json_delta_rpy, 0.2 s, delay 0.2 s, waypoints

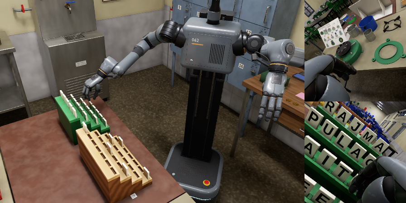R 320 -602 110, 18 -11 -98, 79 -58 21, 18, tips 17 30 124, 25 64 125, 6 64 124, -13 40 67. L 519 277 380, 0 0 -100, -100 0 0, 96, tips 17 13 122, 29 -106 123, 6 -107 125, -18 -107 121. Camera 1431 130 954, -79 -26 -56, -32 95 1

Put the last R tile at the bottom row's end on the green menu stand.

{"right": {"position": {"x": 5.8, "y": 55.1, "z": 77.5}, "rotation": {"roll": 0.0, "pitch": 0.1, "yaw": 0.0}, "grip": 0.65, "thumb": {"thumb_x": 0.0, "thumb_y": -24.6, "thumb_z": 0.1}, "index": {"index_x": 2.7, "index_y": 24.0, "index_z": 0.1}, "middle": {"middle_x": 0.0, "middle_y": 24.0, "middle_z": 0.1}, "ring": {"ring_x": -0.3, "ring_y": 0.4, "ring_z": -1.2}}, "left": {"position": {"x": 0.2, "y": 0.1, "z": -0.1}, "rotation": {"roll": 0.0, "pitch": 0.0, "yaw": 0.1}}}
